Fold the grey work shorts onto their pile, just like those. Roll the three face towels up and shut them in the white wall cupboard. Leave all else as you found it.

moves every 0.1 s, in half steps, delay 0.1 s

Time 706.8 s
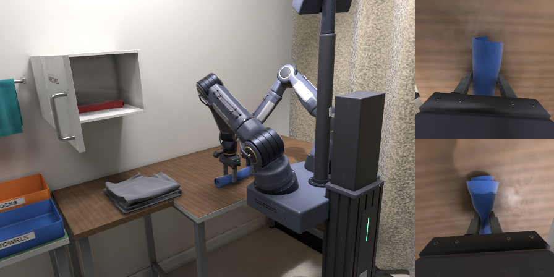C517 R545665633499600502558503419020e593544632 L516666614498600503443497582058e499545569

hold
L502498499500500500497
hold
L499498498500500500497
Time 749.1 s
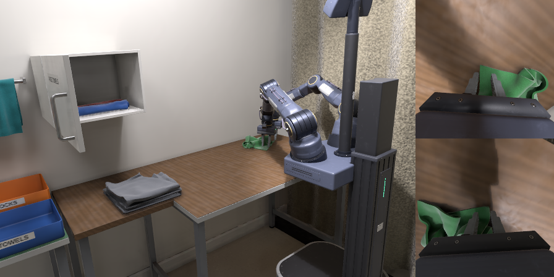C517 R599665768496600502588505453028e656569724 L582665732496600502410495544028e576565665

R492512486 L499514498
L499504498
hold
hold
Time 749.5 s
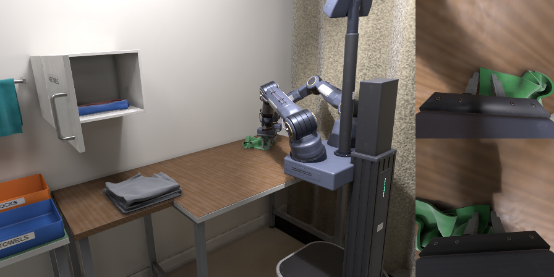C517 R597668766496600502588505453028e655570724 L582668732495600502410495544028e576567665

hold
hold
L499498496
hold
hold
L499498498
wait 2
R501502496 L499500498
R499504496 L499504498
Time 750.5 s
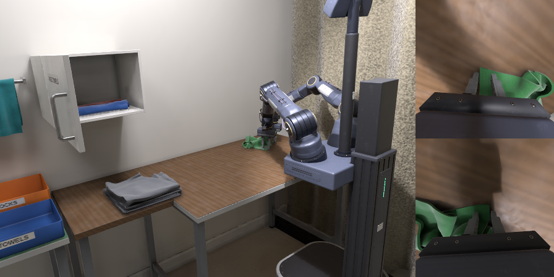C517 R598668765496600503588505453028e655570724 L582668732496600502410495544028e576567665

R499504498 L499506496
R499504498 L499506496
L499504496
R501504498501500502490 L498506499501500502490
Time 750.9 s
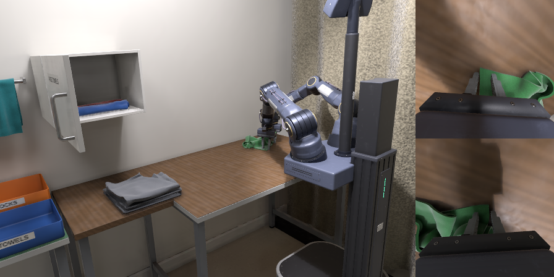C517 R597669765496600503588505453028e655570724 L582669732495600502410495544028e576567665

R499504498504500507490 L499504498505500509490
R499502498508500514490 L499504496507500517490
R501502498508500512500 L501504496506498513500
R499504498504500505490 L497506497504500505490
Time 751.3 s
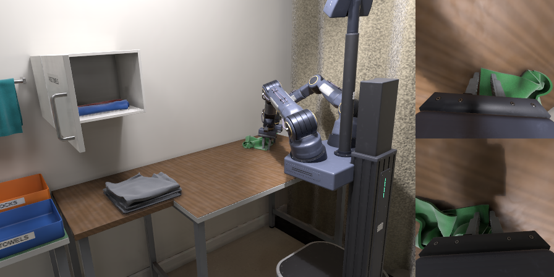C517 R598669765488599507587514453018e659568724 L582669732488599506411486544019e581565665

L494506500500500500493
hold
hold
R498502499500500500494 L497504497501500502494
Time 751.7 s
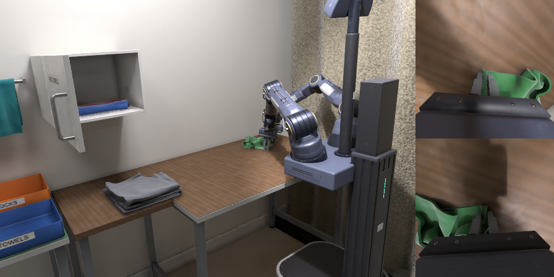C517 R598669765489599507587513453013e659568724 L582669732488599506411487544012e580565665

R498502499500500500494 L497504497501500502494
hold
hold
hold
L499504496499498498490
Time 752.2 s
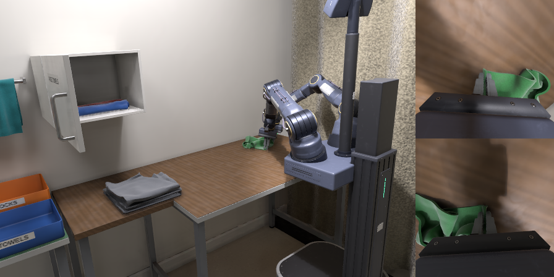C517 R597669766488599506587513453006e659568725 L581669732487599506411485544005e581565665

hold
L499506496500500500500
hold
hold
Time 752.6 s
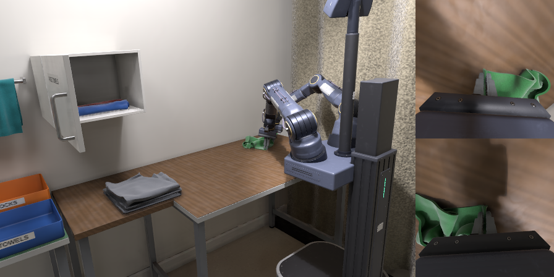C517 R597669766488599507587513453006e659568725 L581669732487599507411485544004e581565665

R501504498 L499504496
hold
hold
L499506496
hold
hold
hold
hold
hold
hold
hold
hold
hold
L501504496
hold
L499506496
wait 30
R501494498499498498500 L499494496498500499500
R501484498499496498500 L498484494497500497500
R501474498499496498500 L496474495499500496500
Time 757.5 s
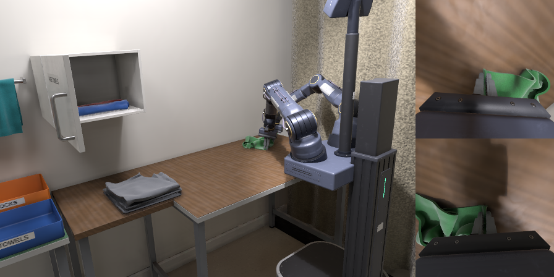C517 R598668766489599506588513454005e659568724 L581668732488599505411486544004e580564665

R501470498 L496472495499500496500
R502472499499500498500 L496470495499502496500
R502474499 L496474493
R500472500499502496500 L494472493499502496500
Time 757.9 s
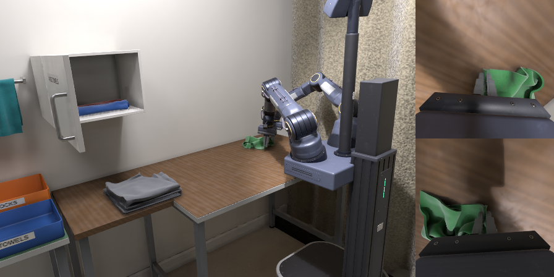C517 R598663766490599505588512455005e660565724 L581663732490599505411489545004e578561663

R502472499499502496500 L494474493497504497500
R502472501499504496500 L490474494
R502476501 L492476492499502498500
R500482500 L494484493499502498500
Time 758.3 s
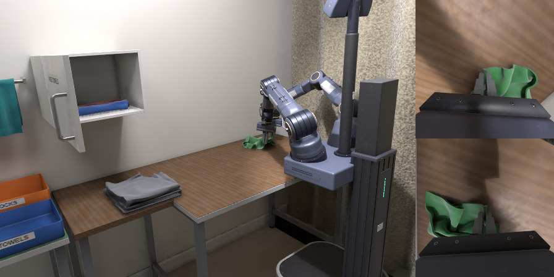C517 R598658767492600505588509453005e660562723 L579658731492600504412491547004e576558661

hold
L499498498
hold
hold
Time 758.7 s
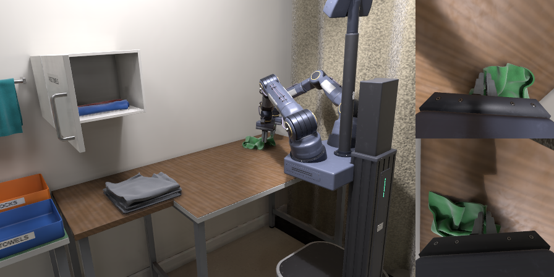C517 R598656767492600505588509453005e660562722 L579656731492600504412492547004e575557661

hold
R502494499498500499500
R504490501
R507486502
R506486500
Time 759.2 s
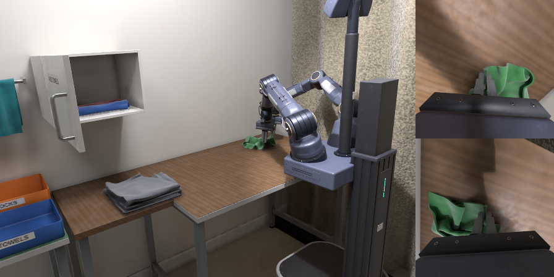C517 R599655767493600504588508452005e660562722 L579656731492600504412492547004e575557661

R504490499
hold
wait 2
R499488498500502500497 L496488495499502498500
R499480498500504500500 L492476492
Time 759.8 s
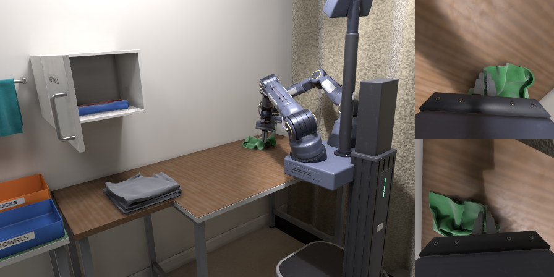C517 R600654768493600504588508452005e661561722 L579656730492600503412492547004e575557661

R499474498500504500500 L489470491500504500500
R499474498500504500500 L489472491500504500500
R500474500499504498500 L489472491499506498500
R499476498499504498500 L489472491
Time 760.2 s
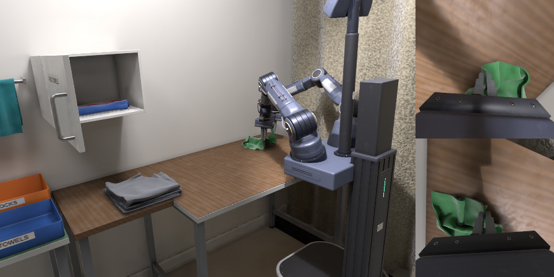C517 R600649768493600504586508450004e661559721 L576651729493600504414492550004e573553658

R499476498500504500500 L489470491500504500500
R499474498500506500500 L489470491500504500500
R500474500 L489470491499506498500
R500476500501504498500 L489472491
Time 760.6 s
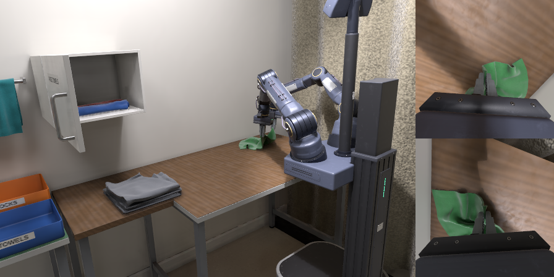C517 R600644768493600504584508447004e661556720 L574645728494600504415493552004e571550656

R499476498499504498500 L489472491500504500500
R499476498500504500500 L492474492500504500500
R499482498 L494482493
R501492498500502500500
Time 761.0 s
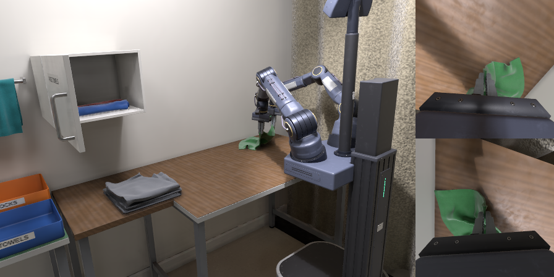C517 R600640768494600504583507445004e661554719 L572640727494600504417493555004e570547653

L499498496500502500500
L499500498
hold
R499494496 L499496496
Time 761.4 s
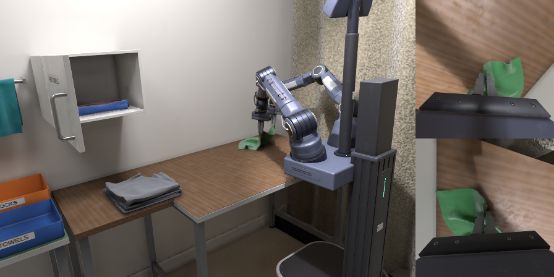C517 R600640768494600504583507445004e661554719 L572640726494600504417493555004e570547653

R498480494499504498500 L490480492500502500500
R498462492499506498500 L480462489500506500500
R495452491500508500500 L474452486499508498500
R495450489500508500500 L474452486499508498500
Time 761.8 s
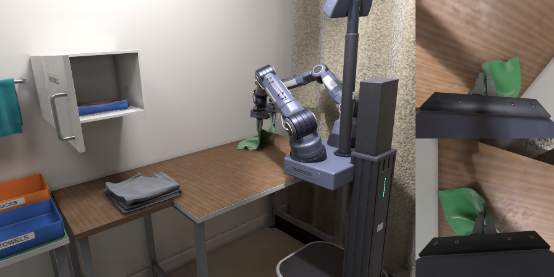C517 R599634767495600504581507442004e661552718 L569633725495600504419493558004e568544650

R493452489500508500500 L474454486499508498500
R493454489499508498500 L474456486500508500500
R493452489499508498500 L472452487500508500500
R492454486499506498500 L471452485500508500500
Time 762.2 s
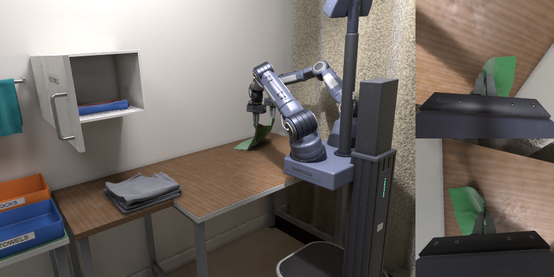C517 R598624766495600504578506437004e660547715 L563624723496600504422494562004e565540646

R492456486500506500500 L471454485500508500500
R490454486500508500500 L471456485500508500500
R490454486499508498500 L472456487500508500500
R490456486499508498500 L471456485498508499500
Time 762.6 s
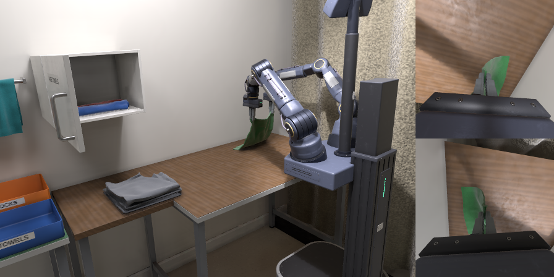C517 R596615763496600504575505434004e659544712 L557615720496600504425494566004e562537641

R489456484500508500500 L471456485498508499500
R489456484500508500500 L471458485500508500500
R489456482498508501500 L471456485500508500500
R487458481498506499500 L471458483500506500500
